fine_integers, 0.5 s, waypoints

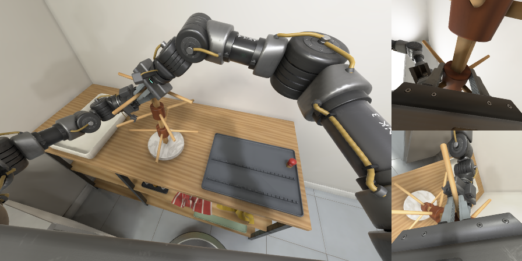R 548 242 396, 12 71 -69, 31 64 71, 11. L 608 215 374, 32 -91 27, 94 33 1, 57. Base. Camera 125 7 727, 64 6 -77, 9 -100 0
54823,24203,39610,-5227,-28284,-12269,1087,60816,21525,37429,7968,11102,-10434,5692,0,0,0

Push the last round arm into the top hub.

54924,24239,39455,-5109,-28606,-12219,2387,60794,21610,36935,7930,11131,-10520,4741,1,1,1
